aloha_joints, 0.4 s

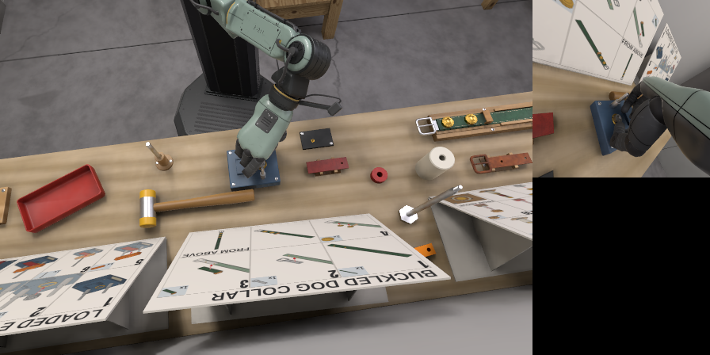R joints -49 11 95 -46 -95 65, 520 270 34, 9 -16 -98, 88 -44 16, 12, tips 22 34 128, 24 78 130, 8 52 89, -13 48 79. Torso joints 710. Base. Camera 793 344 708, -33 -7 -94, -17 98 -1
[-0.851, 0.200, 1.652, -0.802, -1.663, 1.132, 0.11, 0.022, 0.034, 0.128, 0.024, 0.078, 0.130, 0.008, 0.052, 0.089, -0.013, 0.048, 0.079, 0.710, 0.000, 0.000, 0.000]

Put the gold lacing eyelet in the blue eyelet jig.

[-0.859, 0.211, 1.694, -0.808, -1.704, 1.099, 0.08, 0.022, 0.037, 0.127, 0.024, 0.075, 0.129, 0.008, 0.052, 0.087, -0.013, 0.049, 0.077, 0.710, 0.000, 0.000, 0.000]
